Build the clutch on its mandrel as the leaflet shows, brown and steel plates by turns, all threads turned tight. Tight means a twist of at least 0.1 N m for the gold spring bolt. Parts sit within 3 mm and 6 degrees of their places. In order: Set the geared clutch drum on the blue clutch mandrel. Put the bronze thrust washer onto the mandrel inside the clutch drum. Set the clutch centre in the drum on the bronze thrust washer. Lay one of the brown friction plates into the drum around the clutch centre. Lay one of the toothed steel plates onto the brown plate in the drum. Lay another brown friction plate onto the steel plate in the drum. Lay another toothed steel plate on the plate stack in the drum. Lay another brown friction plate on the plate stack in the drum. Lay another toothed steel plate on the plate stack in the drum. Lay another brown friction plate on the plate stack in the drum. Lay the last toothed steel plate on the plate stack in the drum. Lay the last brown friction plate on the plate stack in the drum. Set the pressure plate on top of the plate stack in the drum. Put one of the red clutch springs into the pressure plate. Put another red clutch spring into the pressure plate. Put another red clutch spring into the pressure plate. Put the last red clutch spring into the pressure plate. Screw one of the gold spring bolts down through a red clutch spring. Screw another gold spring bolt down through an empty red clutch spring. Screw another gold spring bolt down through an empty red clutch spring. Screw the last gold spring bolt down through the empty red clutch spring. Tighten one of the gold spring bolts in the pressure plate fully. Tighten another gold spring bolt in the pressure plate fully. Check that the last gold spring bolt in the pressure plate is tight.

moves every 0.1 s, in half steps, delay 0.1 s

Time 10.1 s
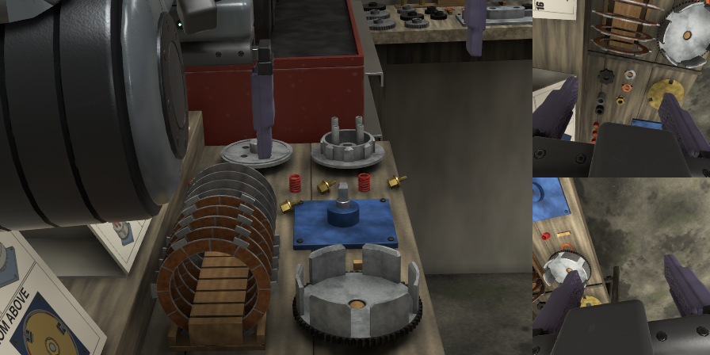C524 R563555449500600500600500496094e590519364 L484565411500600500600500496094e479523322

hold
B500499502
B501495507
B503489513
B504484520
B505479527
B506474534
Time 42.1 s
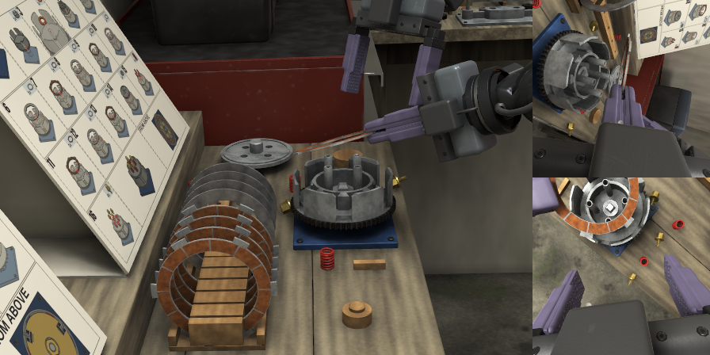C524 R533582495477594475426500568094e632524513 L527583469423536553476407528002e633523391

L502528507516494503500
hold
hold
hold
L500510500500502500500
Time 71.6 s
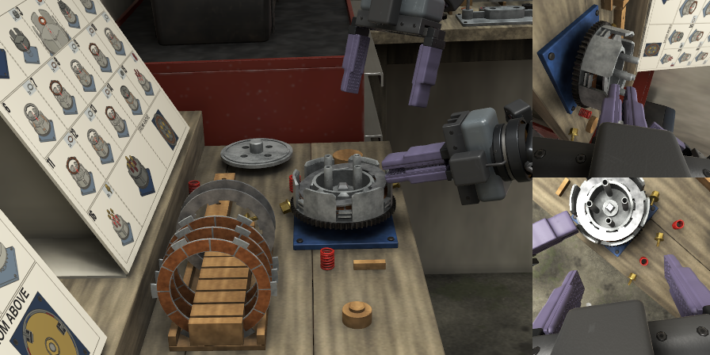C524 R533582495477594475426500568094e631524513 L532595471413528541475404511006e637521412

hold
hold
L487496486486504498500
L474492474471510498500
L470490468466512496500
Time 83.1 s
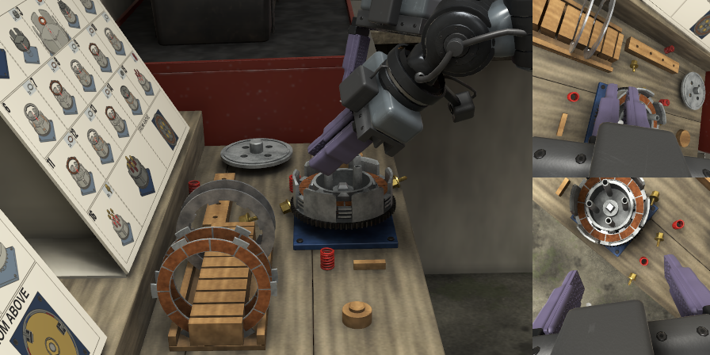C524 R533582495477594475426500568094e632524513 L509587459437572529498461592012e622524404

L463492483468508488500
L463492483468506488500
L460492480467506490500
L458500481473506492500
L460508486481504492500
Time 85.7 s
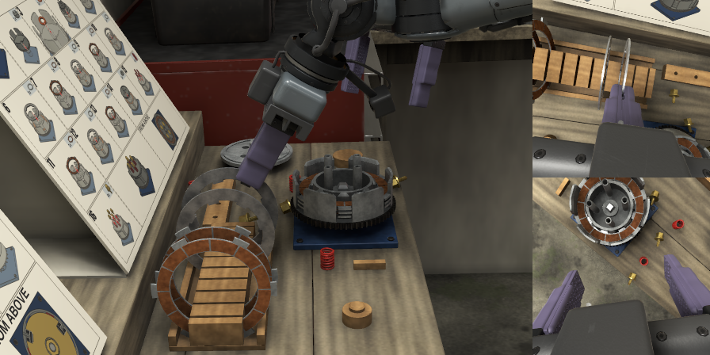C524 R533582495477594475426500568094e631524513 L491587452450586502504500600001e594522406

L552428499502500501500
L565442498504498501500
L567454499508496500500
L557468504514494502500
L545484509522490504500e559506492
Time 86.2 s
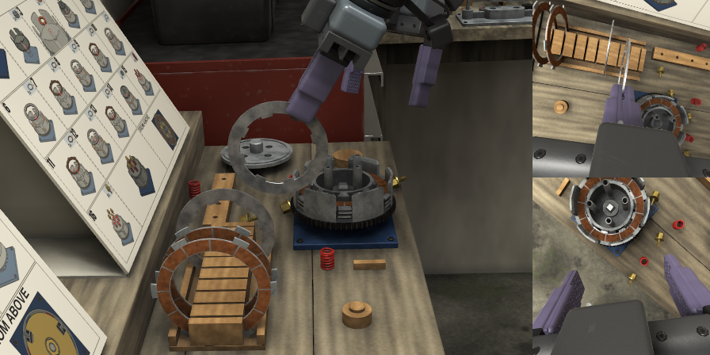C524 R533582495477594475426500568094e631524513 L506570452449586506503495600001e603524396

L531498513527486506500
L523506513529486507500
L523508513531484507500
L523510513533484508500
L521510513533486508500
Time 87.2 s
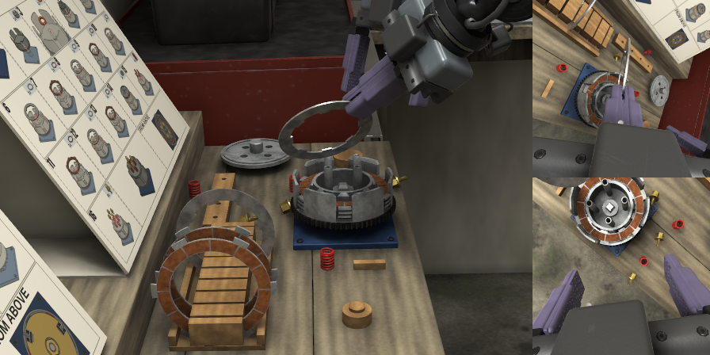C524 R533582495477594475426500568094e631524513 L521572459434566535480439577001e639521406

L517516522531484507500
L514518523531484507500
L512520524531486507500
L511524526531486507500
L511524526533486508500
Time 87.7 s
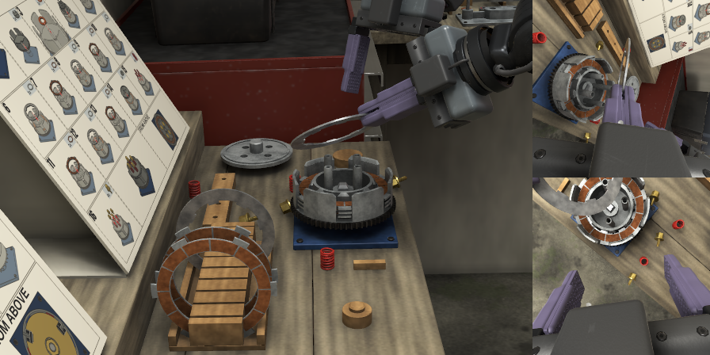C524 R533582495477594475426500568094e631524513 L525577465424549542476418552001e645519410

L511524526533484508500
L510524524531484507500e489502509
L508526523531486507500e480508496
L506536514529488507500e470510495
L507540510526488505500e465510498
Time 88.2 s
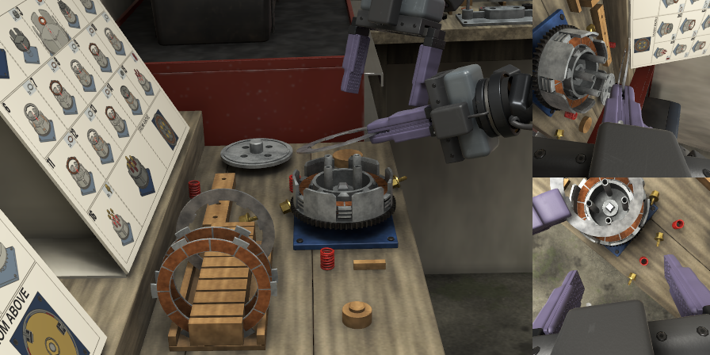C524 R533582495477594475426500568094e632524513 L527585472415530543477405521001e643519414

L505526506514494502500
hold
L498500499500500500500
hold
L500500500
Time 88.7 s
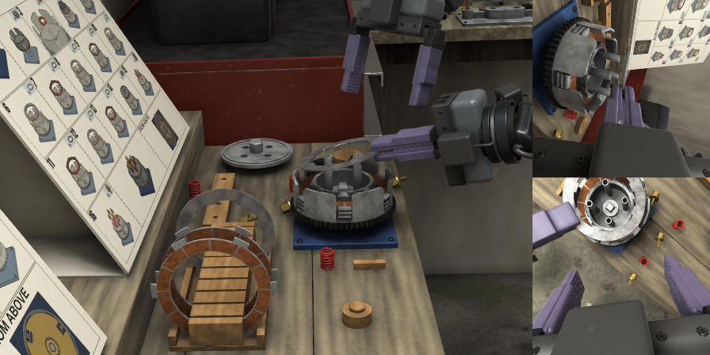C524 R533582495477594475426500568094e632524513 L528589473413525542477403511001e638520413

L500508500500498500500
L498518499
L498520501
L500520500
L502522501
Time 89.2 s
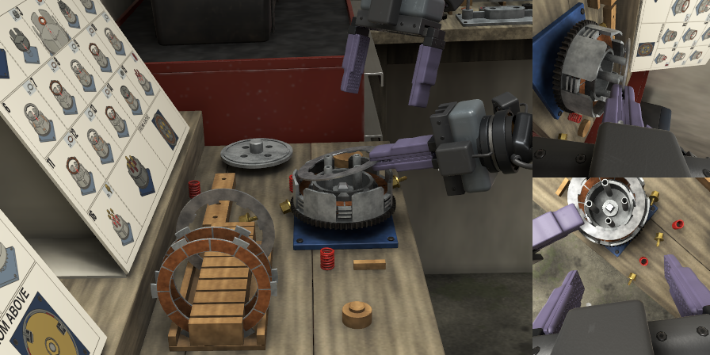C524 R533582495477594475426500568094e632524513 L528593473412525541477403511001e636521414

L500520500502500501510
L500510500500500500507
L500502500
hold
L502502499
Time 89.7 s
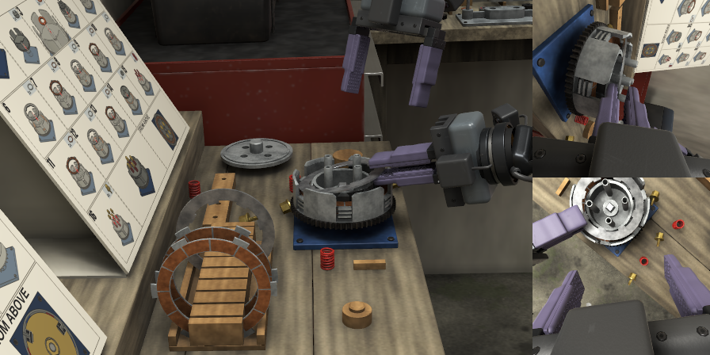C524 R533582495477594475426500568094e632524513 L528596473412525541478403511011e633521415

L519498491
L532492484
L527494487
hold
hold
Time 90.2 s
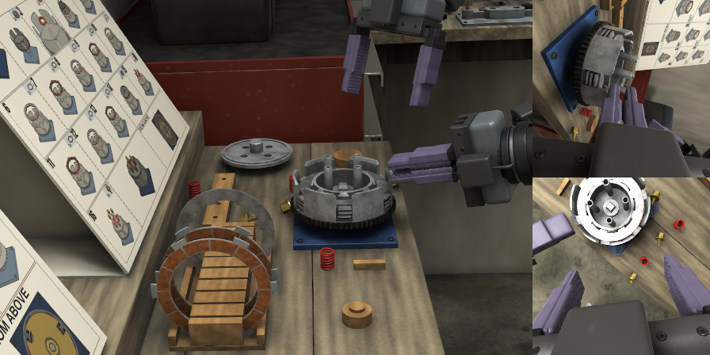C524 R533582495477594475426500568094e631524513 L533595471413525541477403511006e638520413

hold
L487498486486504498500
L475492472472508496500
L471490464468510497500
L471492464466510496503
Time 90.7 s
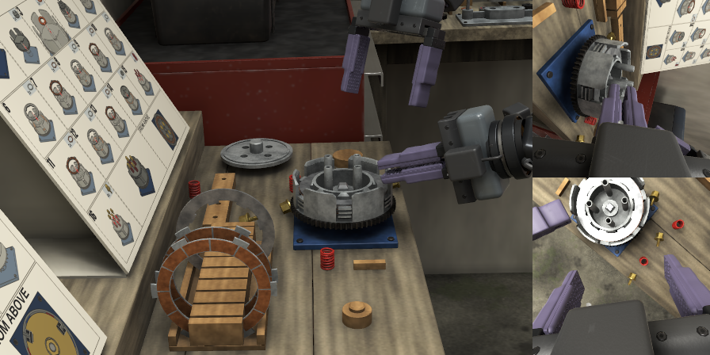C524 R533582495477594475426500568094e632524513 L529594467415532541476406525006e639521410

L471492464466510494500
L469492464468510495500
L471492464468510495500
L471490464466510494500
L471490464467510492500
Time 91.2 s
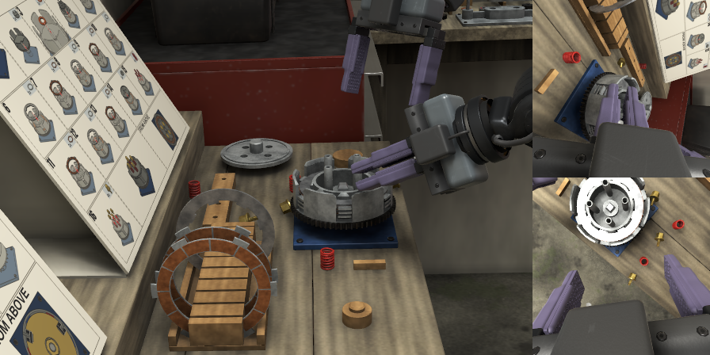C524 R533582495477594475426500568094e632524513 L521592457421549536476420555009e637522403

L469492464469510493500
L468492461469512493500
L470490462469512493500
L470490462469512493505
L471492462469512491503e462506472
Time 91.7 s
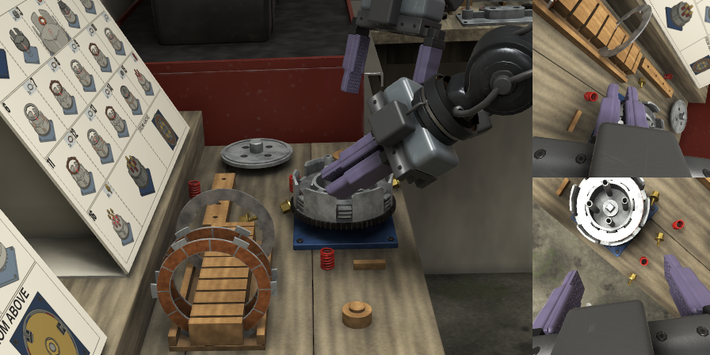C524 R533582495477594475426500568094e632524513 L513589447427562528478440577009e631523397

L468490459469512491500
L468490459470514489500
L470490462470514489500
L470490462472514490500
L470490460472516490500
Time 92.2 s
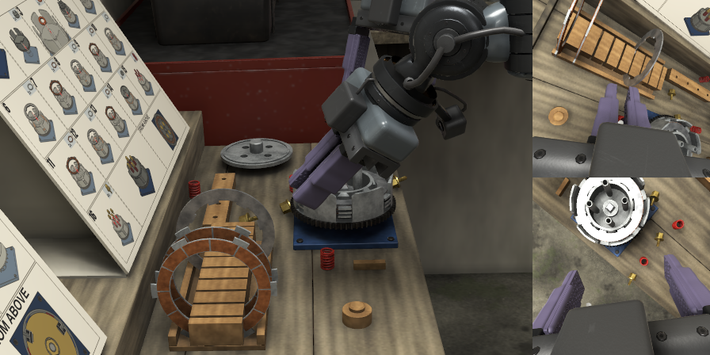C524 R533582495477594475426500568094e632524513 L504586435437577515486470594012e619524390

L470488460472516490500
L470490462474516488500
L469492464476518489503
L468500466482516491500
L472508475486512492500
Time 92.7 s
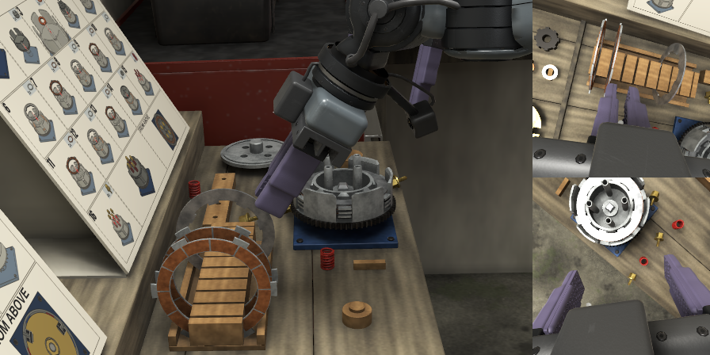C524 R533582495477594475426500568094e632524513 L495584424447585504500495600012e607523384

L484508489
L495502496
hold
hold
hold
hold
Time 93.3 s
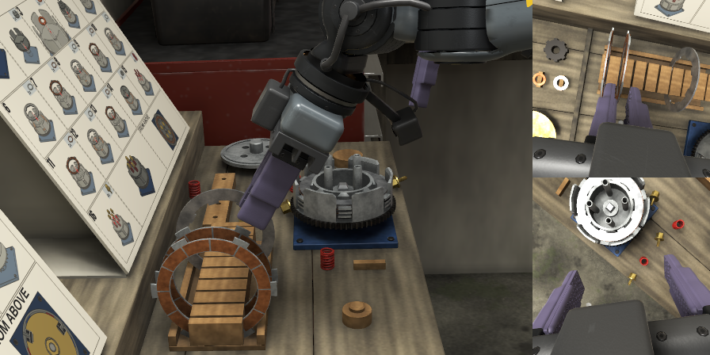C524 R533582495477594475426500568094e632524513 L492585422450586503504500600015e602522384

L493514502
L487526502
L483530501
L484526499
L490516499498500499500
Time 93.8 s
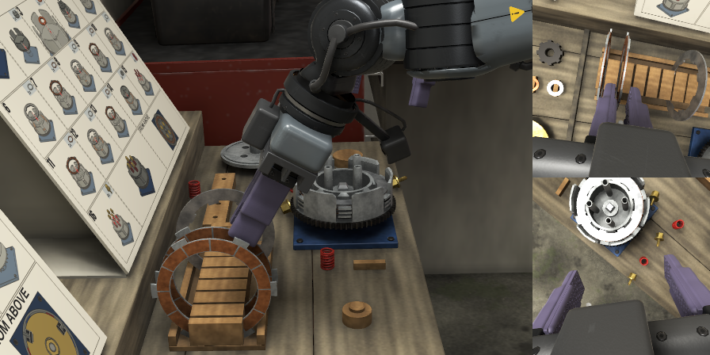C524 R533582495477594475426500568094e632524513 L490590422450586503504499600015e599522386

hold
hold
L502502501500500500485
hold
hold
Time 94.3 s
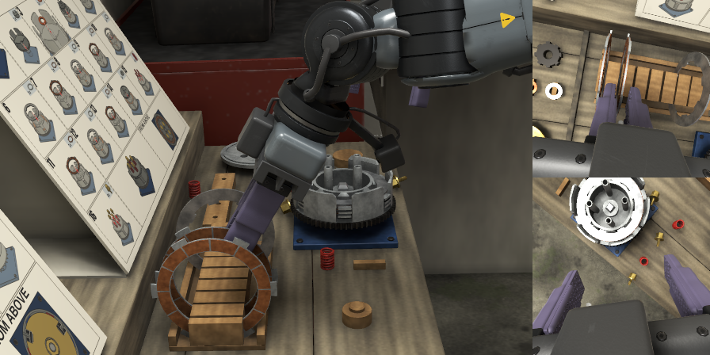C524 R533582495477594475426500568094e632524513 L489592422450587502504500600015e597522386

hold
hold
hold
L502492501
L506462500
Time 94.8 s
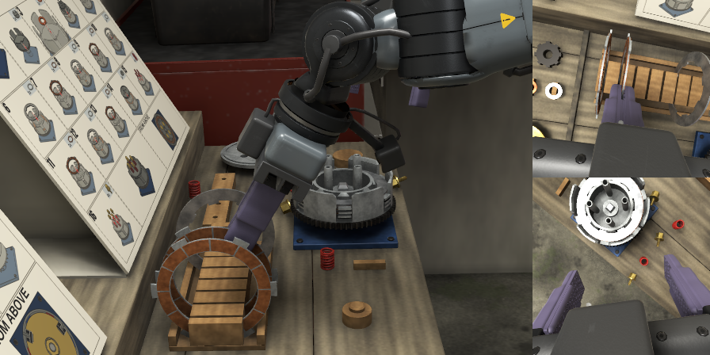C524 R533582495477594475426500568094e632524513 L489592422450587502504500600002e597522386

L515430498
L534422498502500501500
L553430497
L565442500504500499500
L565452505508498500500
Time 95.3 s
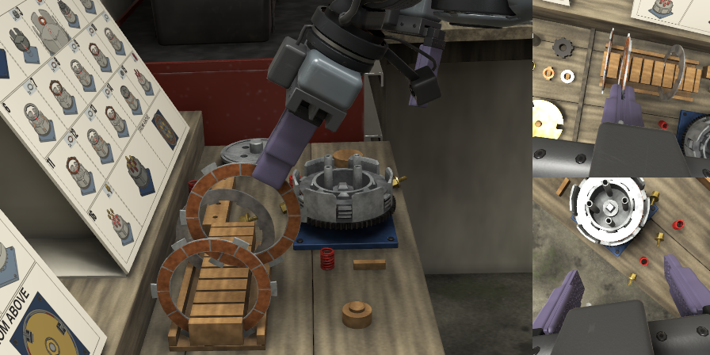C524 R533582495477594475426500568094e631524513 L498574422450586503504499600002e606523382

L557468513514494502500e562500495
L546484522522492504500
L533498530528490504500
L525508535532488505500
L523508536534486506500
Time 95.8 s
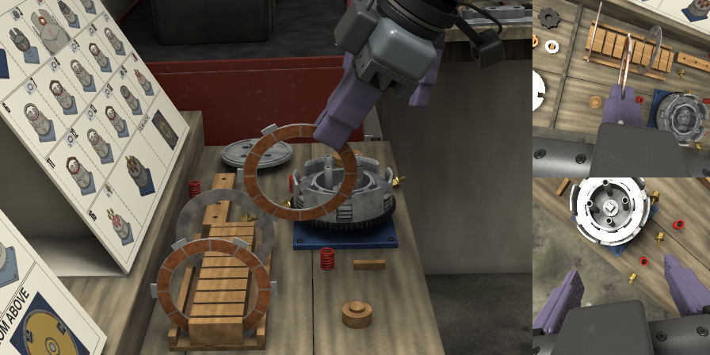C524 R533582495477594475426500568094e631524513 L511568428447583516498480598002e624523385

L523508534534488506500
L523508536532488505500
L523508536532488505500
L523508536534488506500
L523510536534488504500
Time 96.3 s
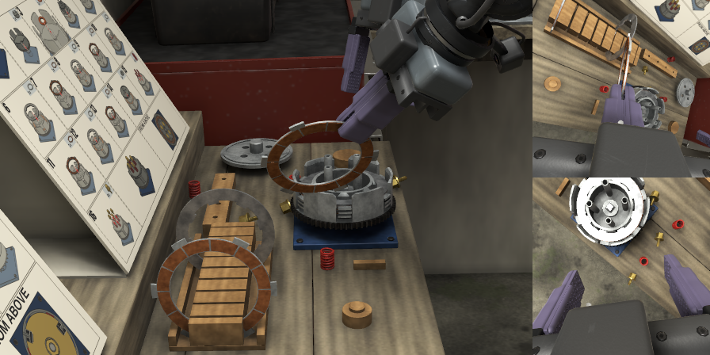C524 R533582495477594475426500568094e631524513 L517570436440574532489453587002e637522398

L520510537534488504500
L519512543534488506500
L518516545532488505500
L514518550532488505500
L513522554534488506500
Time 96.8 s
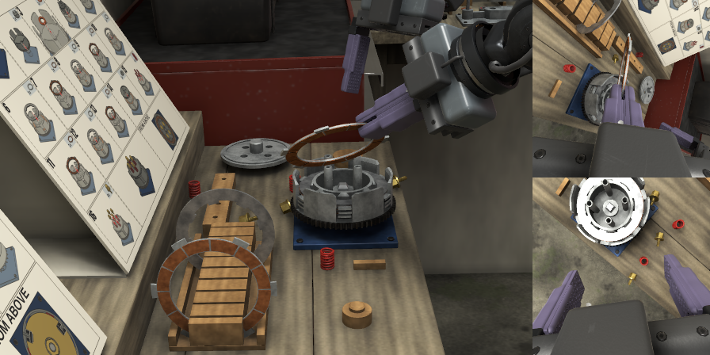C524 R533582495477594475426500568094e631524513 L523574449432556547482425563002e645519406

L513524556534488506500
L513524556532488505500e495500511
L511524555532488505500e489504501
L512524551532488505500e484506499
L513526550534488506500e477506506
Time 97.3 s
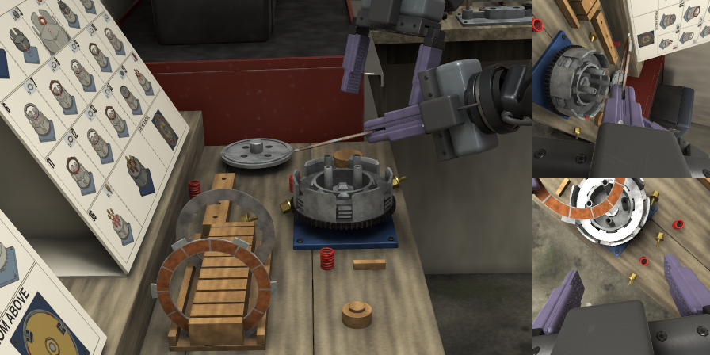C524 R533582495477594475426500568094e632524513 L526581464423536553481408534002e644519412

L508536536530490505500e469508512
L504540522526492504500e463510512
L502526509516494503500e476506505
L501508502
hold
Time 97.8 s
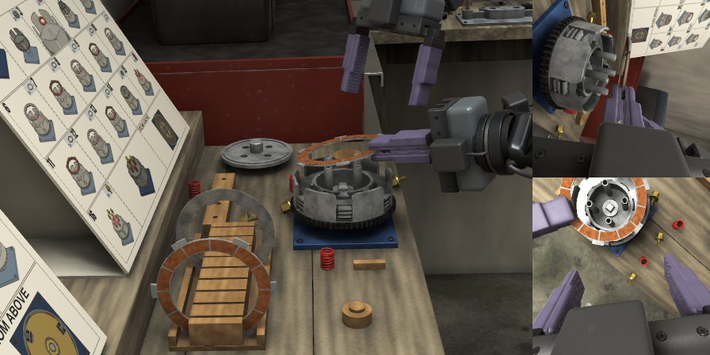C524 R533582495477594475426500568094e632524513 L528589472418521553482402511002e636521414

hold
L502510501499500498500
L501520502
L499522502501500498500
L498520501
L500520500
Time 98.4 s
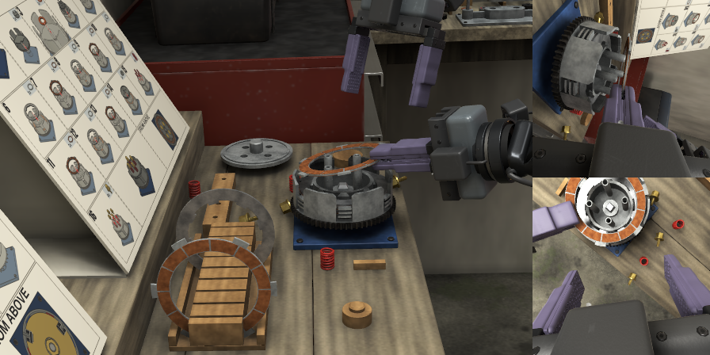C524 R533582495477594475426500568094e632524513 L528592472418522553481403512002e634521414

L500518500500500500510
L500510500500500500506
L500504500
hold
L503500497
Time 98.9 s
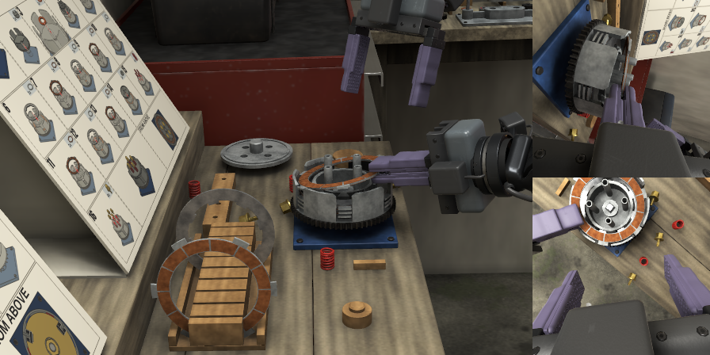C524 R533582495477594475426500568094e632524513 L528596472418522553481403511010e631522414

L518496489
L531492480
L523494484
hold
hold
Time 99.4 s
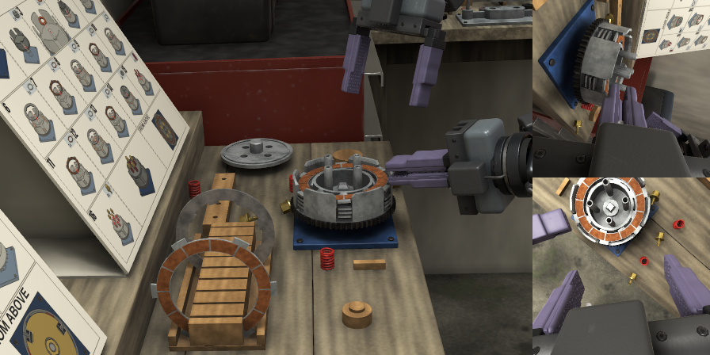C524 R533582495477594475426500568094e631524513 L533595469418523553480403512006e636521412

hold
L502500501464510525500
L496498499428520546503
L477484487435518529500
L459470475456512502500
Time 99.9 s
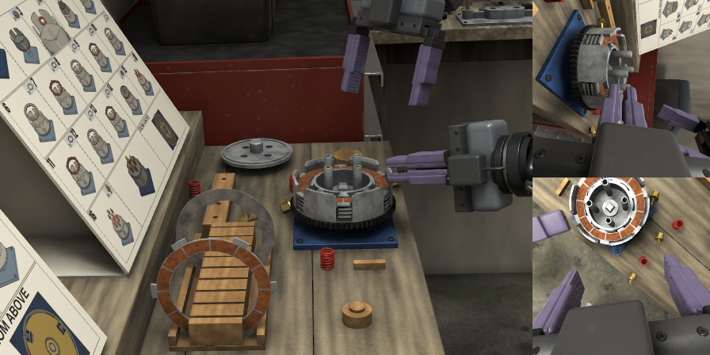C524 R533582495477594475426500568094e632524513 L532595469418523553499408538006e636522409

L456474472465508490500
L461484476466506488500
L462490480466506488500
L464492481468508488500
L464494479467508486500
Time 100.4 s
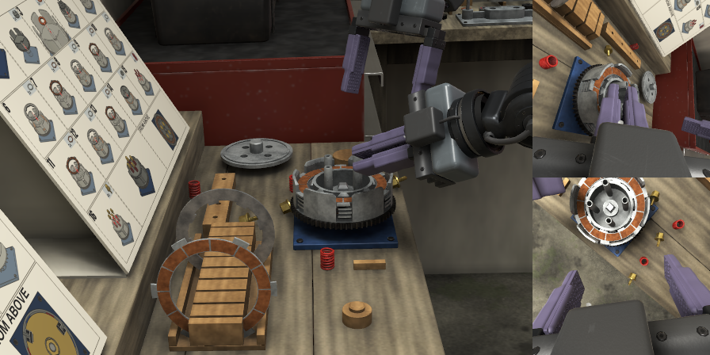C524 R533582495477594475426500568094e632524513 L521589463425546547500428569008e636522405

L464496479467506486503
L466494480468506488500
L467494478466508488504
L465494477466508488500
L464494479466506488500
